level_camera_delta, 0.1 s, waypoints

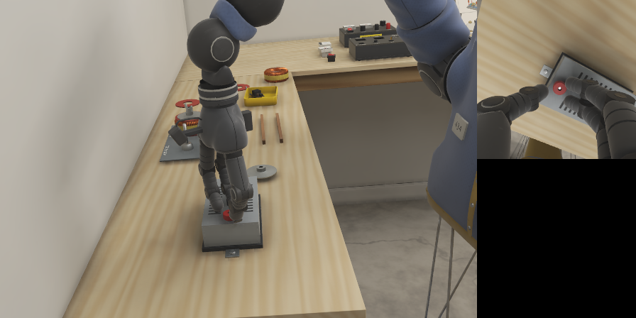R -51 412 761, 0 100 0, -40 0 92, 24, tips 0 -24 176, 15 22 178, -15 23 178. Camera 494, -4 40 92, 100 9 0

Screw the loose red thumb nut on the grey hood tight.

R501502502500422500499t500501500i500500500m500500500
